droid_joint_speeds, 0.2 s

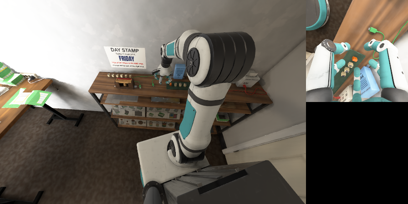R joints 9 11 111 0 48 32, 570 -77 131, 18 -3 -98, 74 -66 15, 63, tips 0 -39 147, 38 -12 147, 24 32 147, -23 32 146, -38 -12 147. Torso joints 627. Base. Camera 11 166 683, 55 -16 -82, -28 -96 0

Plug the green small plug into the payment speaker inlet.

[-0.24, 0.39, -0.36, -0.05, -0.08, 1.40, 0.60, 0.000, 0.000, 0.000, 0.000, 0.000, 0.000, 0.000, 0.000, 0.000, 0.000, 0.000, 0.000, 0.000, 0.000, 0.000, 0.000, 0.000, 0.000, 0.00]
